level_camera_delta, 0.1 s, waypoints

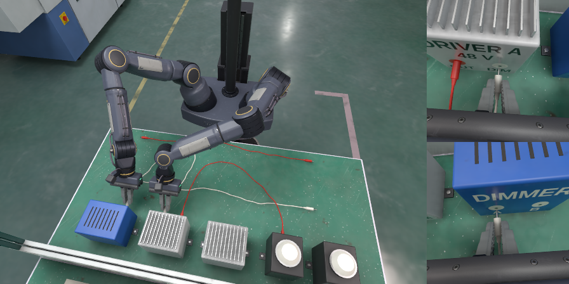R -360 891 335, -10 82 -56, -98 0 18, 10. L -207 891 307, -9 83 -56, -98 1 18, 10. Base. Camera 950, -2 82 57, 100 2 0

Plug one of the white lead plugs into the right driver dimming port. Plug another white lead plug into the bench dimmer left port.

R499498489500501500490 L497499491499500501490 B501500500
